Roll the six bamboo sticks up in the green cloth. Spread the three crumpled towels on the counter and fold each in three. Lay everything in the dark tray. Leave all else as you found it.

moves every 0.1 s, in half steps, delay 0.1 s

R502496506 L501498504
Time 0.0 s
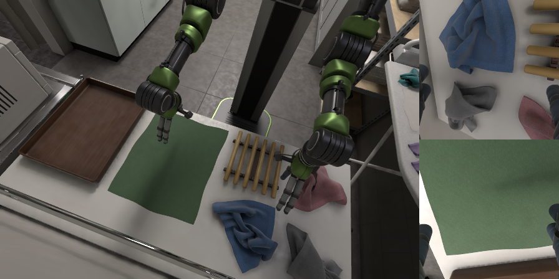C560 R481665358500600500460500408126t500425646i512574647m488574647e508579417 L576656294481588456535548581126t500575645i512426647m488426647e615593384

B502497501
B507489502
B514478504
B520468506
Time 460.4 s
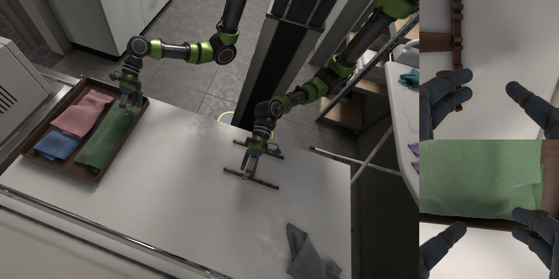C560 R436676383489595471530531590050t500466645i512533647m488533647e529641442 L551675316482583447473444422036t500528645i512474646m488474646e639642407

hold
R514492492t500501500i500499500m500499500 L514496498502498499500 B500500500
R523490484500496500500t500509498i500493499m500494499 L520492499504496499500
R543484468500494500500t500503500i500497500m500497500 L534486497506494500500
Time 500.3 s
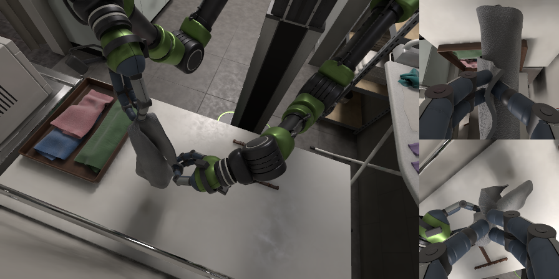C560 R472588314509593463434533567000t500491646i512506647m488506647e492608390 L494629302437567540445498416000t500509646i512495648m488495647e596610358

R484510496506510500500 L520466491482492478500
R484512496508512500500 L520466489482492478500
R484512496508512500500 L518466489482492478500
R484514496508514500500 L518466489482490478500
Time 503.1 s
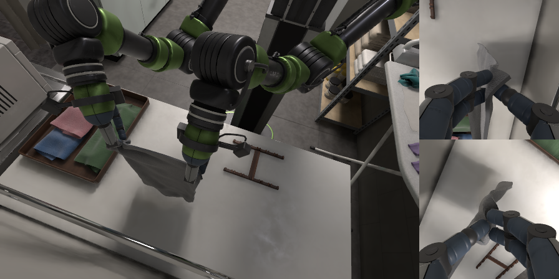C560 R459604307505599486468514594000t500492646i512506647m488506647e493604385 L504604291497599489468489406000t500509646i512495648m488495647e574589359

hold
hold
hold
hold
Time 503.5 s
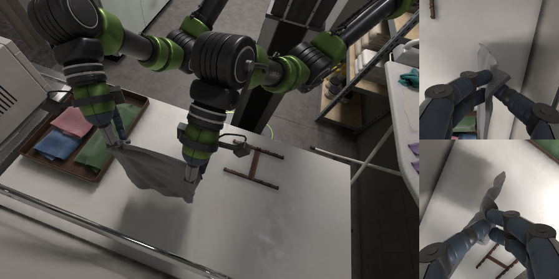C560 R459604307505599486468514594000t500492646i512506647m488506647e493604385 L504604291497599489468489406000t500509646i512495648m488495647e575589359

hold
hold
hold
hold
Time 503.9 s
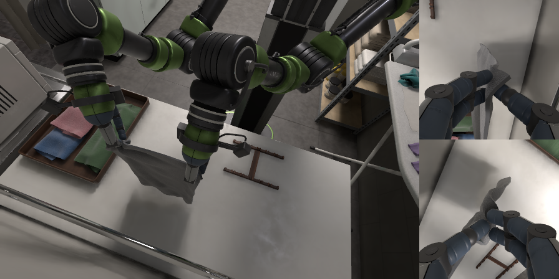C560 R459604307505599486468514594000t500492646i512506647m488506647e493604385 L504604291497599489468489406000t500509646i512495648m488495647e575589359

hold
hold
hold
hold
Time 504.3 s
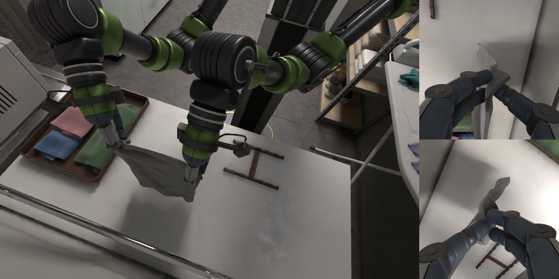C560 R459604307505599486468514594000t500492646i512506647m488506647e493604385 L504604291497599489468489406000t500509646i512495648m488495647e575589359

hold
hold
hold
hold
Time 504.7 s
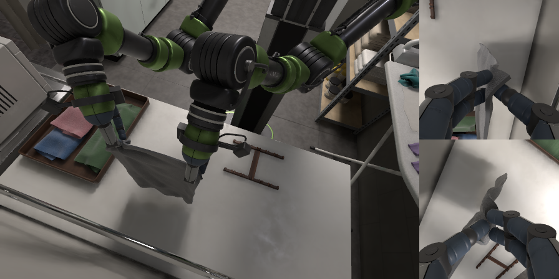C560 R459604307505599486468514594000t500492646i512506647m488506647e493604385 L504604291497599489468489406000t500509646i512495648m488495647e575589359

hold
hold
hold
hold
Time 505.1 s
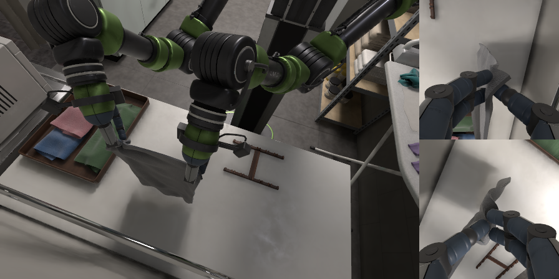C560 R459604307505599486468514594000t500492646i512506647m488506647e493604385 L504604291497599489468489406000t500509646i512495648m488495647e575589359

hold
hold
hold
hold
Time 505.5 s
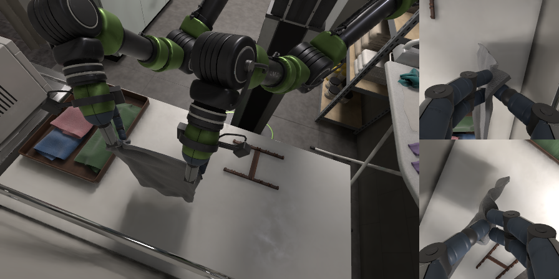C560 R459604307505599486468514594000t500492646i512506647m488506647e493604385 L504604291497599489468489406000t500509646i512495648m488495647e575589359

hold
hold
hold
hold
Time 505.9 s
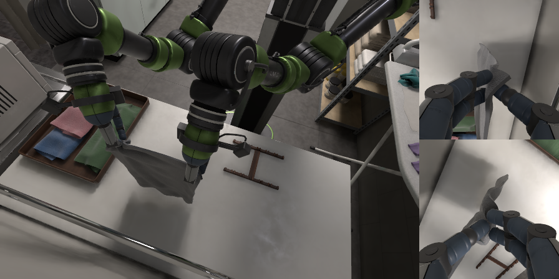C560 R459604307505599486468514594000t500492646i512506647m488506647e493604385 L504604291497599489468489406000t500509646i512495648m488495647e575589359

hold
hold
hold
hold
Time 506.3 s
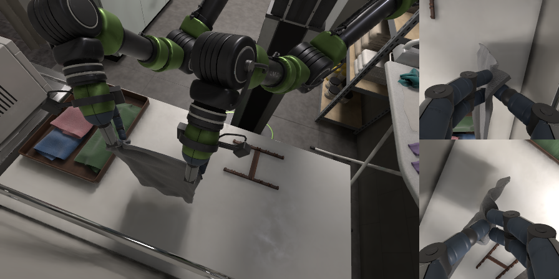C560 R459604307505599486468514594000t500492646i512506647m488506647e493604385 L504604291497599489468489406000t500509646i512495648m488495647e575589359

hold
hold
hold
hold
hold
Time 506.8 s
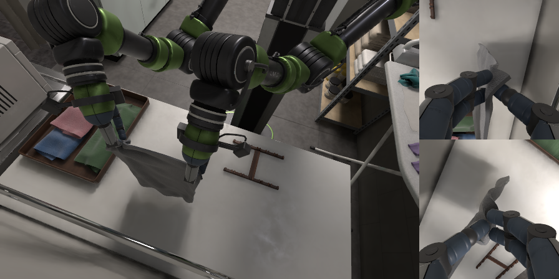C560 R459604307505599486468514594000t500492646i512506647m488506647e493604385 L504604291497599489468489406000t500509646i512495648m488495647e575589359

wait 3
R501498496 L501498496
R497498488 L497498488498500501500
R490500476 L490498478496500501500
R485502465500502500500 L483500467495500503500
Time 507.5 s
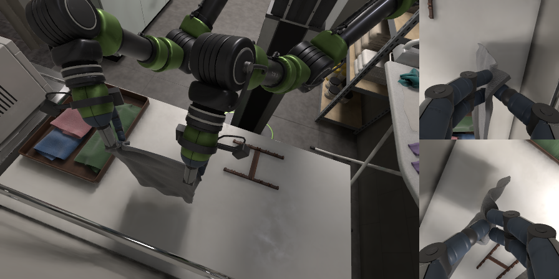C560 R458604305505599486468514594000t500492646i512506647m488506647e492603384 L503604289497599489468488406000t500509646i512495648m488495647e574587359

R482510455500504500500 L481504457
R484520453500506500500 L485514456
R490532470501504502500 L492526471498500501500
R500542492501504504500 L500540494
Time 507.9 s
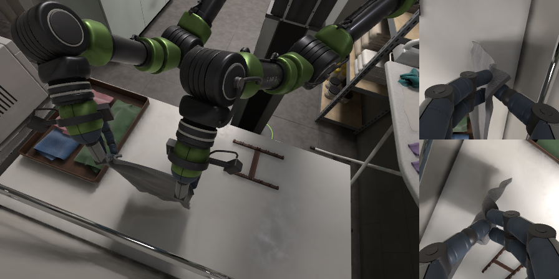C560 R454608297504599487470514595000t500492646i512506647m488506647e491598381 L499608281496599487468486406000t500509646i512495648m488495647e573581356

R509546520503502503500 L509546520
R516544537505502503500 L516544539
R518542547507500502500 L519540549499500502500
R519542549507500502500 L521542550499502502500
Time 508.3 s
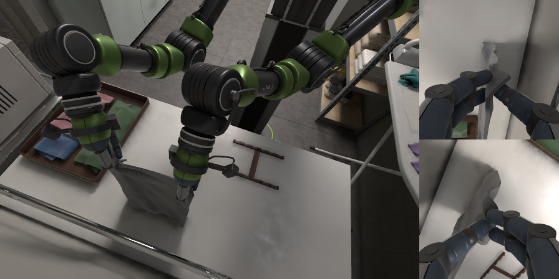C560 R456616302503599489471511595000t500492646i512506647m488506647e494605385 L501615286495599486468486406000t500509646i512495648m488495647e575590359

R518542547507500502500 L521542550499502502500
R518542547507498502500 L521542548497502503500
R518540547507498502500 L519540551497502503500
R519540549 L519540551497502503500
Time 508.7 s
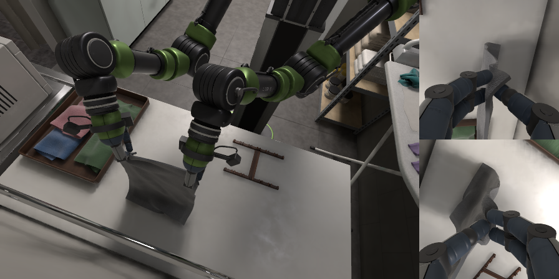C560 R459625311501600494470506595000t500492646i512506647m488506647e498613391 L504624296493599484467483407000t500509646i512495648m488495647e580602366

R521540548506500500500 L521538550497504503500
R521540548507500502500 L521540550497504503500
R521540548507498502500 L521540550497504505500
R518540547507498502500 L521540550497502505500
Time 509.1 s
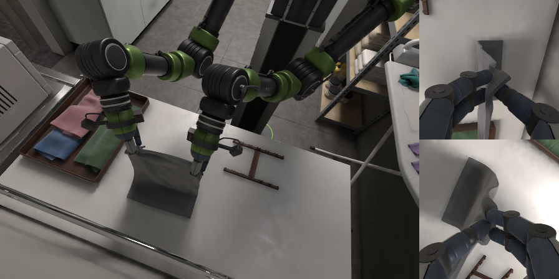C560 R462632319500600497469503595000t500492646i512506647m488506647e502619397 L507631304490598483466480408000t500509646i512495648m488495647e585612372

R518542547507498502500 L521540550497502505500
R518542547507500502500 L519542551497502503500
R518544547507500502500 L519542549497502503500
R518542547507500502500 L519542549495502503500
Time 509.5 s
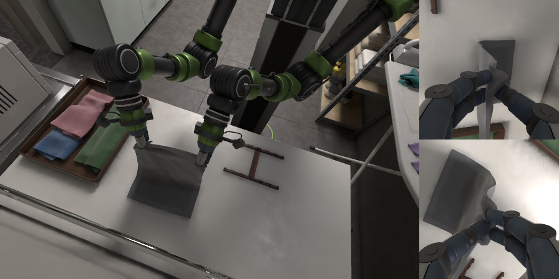C560 R465639327499600501469499595000t500492646i512506647m488506647e506625403 L510637312488597481465478409000t500509646i512495648m488495647e592621379

R518542545507500502500 L519542549495502503500
R518542545507500502500 L519544549495504505500
R518544545509500504500 L520544546
R518544547509498504500 L520544546497504505500
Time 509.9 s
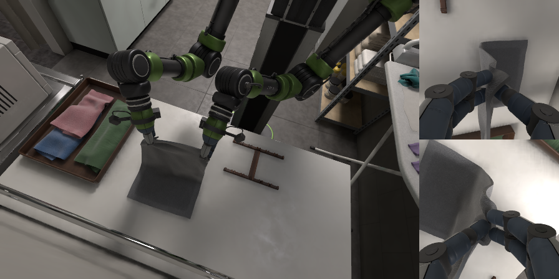C560 R467647335498600505469495595000t500492646i512506647m488506647e510630409 L513645320485596478464474410000t500509646i512495648m488495647e599627386

R518544547509498504500 L520544546495502505500
R518544545507500502500 L519544549495504505500
R518544545507500502500 L519544549495504503500
R518544545509500502500 L519542549495504503500
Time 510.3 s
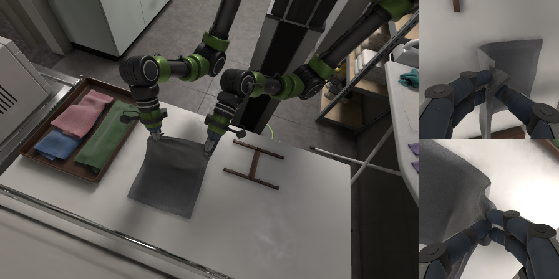C560 R470655342496599510469490594000t500492646i512506648m488506647e515634416 L515653328482595476463471412000t500509646i512495648m488495647e606633392

R518544545509498504500 L519544549495504505500
R518542545509498504500 L520542546
R520542546509498504500 L520542546497504505500
R518542547509500502500 L521540548495504505500
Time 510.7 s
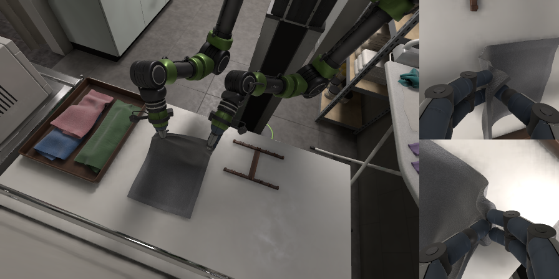C560 R473663350494599515468484593000t500492646i512506648m488506647e520637422 L518661336479594474462468413000t500509646i512495648m488495647e614636398

R518542547511500501500 L519542549495504505500
R518540547511500501500 L519540551495504505500
R519540549511498501500 L519540549495506505500
R519542549511498501500 L521540550495506505500
